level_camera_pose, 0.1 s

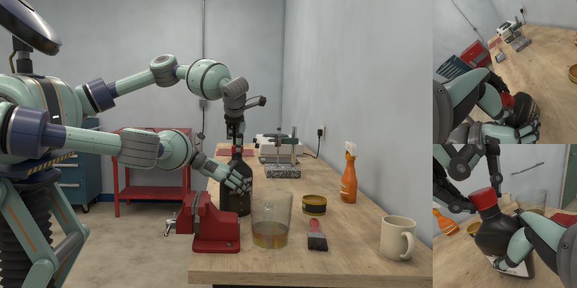R 72 326 1157, 61 65 45, 59 0 -81, 67, tips 15 5 124, 21 88 125, 4 88 126, -12 89 122. L 72 206 1157, 0 100 1, -2 1 -100, 30, tips 15 -23 124, 24 -67 125, 7 -70 125, -10 -43 55. Camera 439, 0 16 99, 100 0 0
R518581539561565545559500419067t500500500i500500500m500500500r500500500 L518552539500600501498501400030t500500500i500500500m500500500r500500500

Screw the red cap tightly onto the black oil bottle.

Rm500501500 L518551539501600501498501400015t504462485i496521493m499519492r500501500
